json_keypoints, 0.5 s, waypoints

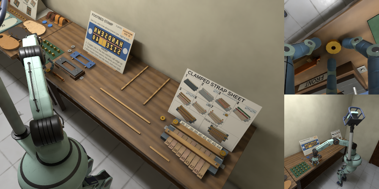R 291 601 851, 0 1 -100, 90 44 1, 42, tips 0 -29 147, 25 15 146, -25 15 146. Base. Camera -120 -605 1954, 47 39 -79, 64 -77 0
{"arm": {"points": [291.0, 600.1, 971.2, 263.6, 587.1, 851.1, 319.4, 614.4, 851.4], "thumb": [0.0, -29.2, 146.5], "index": [24.8, 14.8, 146.3], "middle": [-25.0, 14.7, 146.5]}, "base": [0.0, 0.0, 0.000]}

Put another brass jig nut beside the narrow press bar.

{"arm": {"points": [291.4, 599.4, 954.9, 264.0, 586.6, 834.7, 319.9, 613.9, 835.1], "thumb": [0.0, -29.8, 146.2], "index": [24.7, 14.8, 146.3], "middle": [-25.3, 14.8, 146.1]}}
